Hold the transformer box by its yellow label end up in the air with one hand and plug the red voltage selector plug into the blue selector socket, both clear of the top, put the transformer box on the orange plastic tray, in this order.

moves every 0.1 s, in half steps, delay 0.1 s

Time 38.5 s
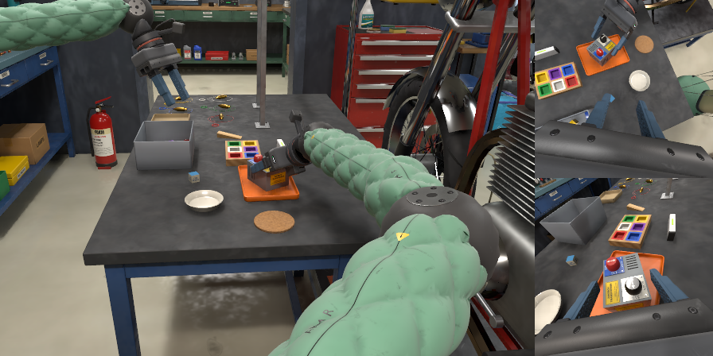C525 R504608507454555569583500556088e547557342 L449572507545587478456501410046e321535444

R517440470e508476491
R509468482e495492504
Re487512513
hold
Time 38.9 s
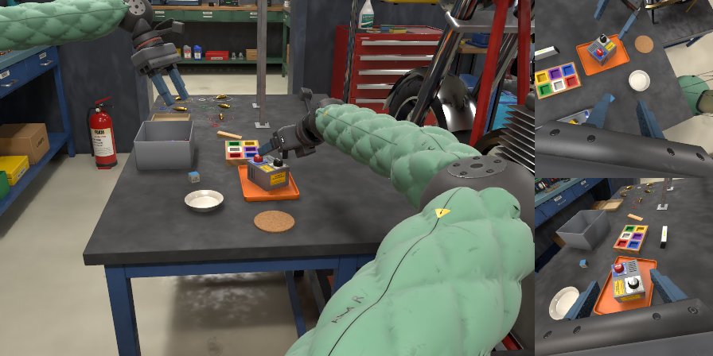C525 R507598502454556569583500556088e550550339 L448572507545587478456501410046e321535444

hold
R499494496
L498494494
R499496496
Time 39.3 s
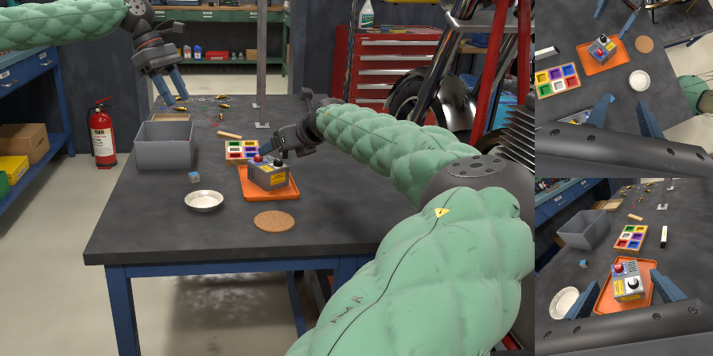C525 R507598502454556569583500556088e550551338 L449572507545587478456501410046e321535444

hold
hold
R500496497 L500496497
hold
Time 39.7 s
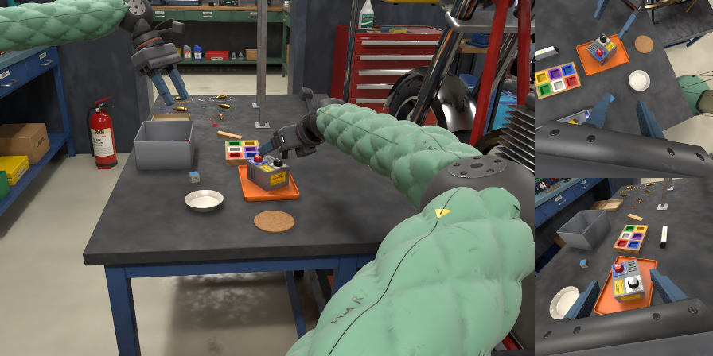C525 R507598502454556569583500556088e550551338 L448572507545587478456501410046e321535444

hold
hold
hold
hold
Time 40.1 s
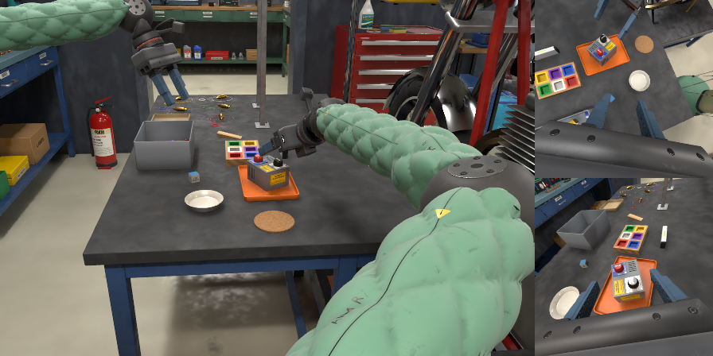C525 R507598502453556569583500556088e550551338 L449572507545587478456501410046e321535444

done
